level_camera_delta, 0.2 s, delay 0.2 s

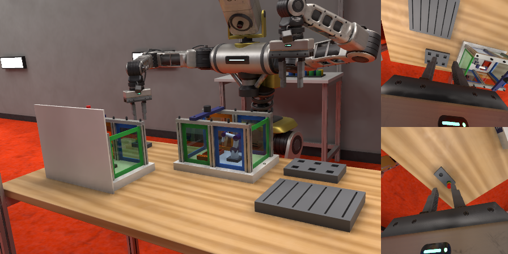R -242 343 1615, 0 100 0, -90 0 -44, 31. L 275 161 1082, 0 100 0, -82 0 57, 38. Base. Camera 477, -2 24 97, 100 7 0

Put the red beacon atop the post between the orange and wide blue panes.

R478540521500500500500 L500500500 B500500500
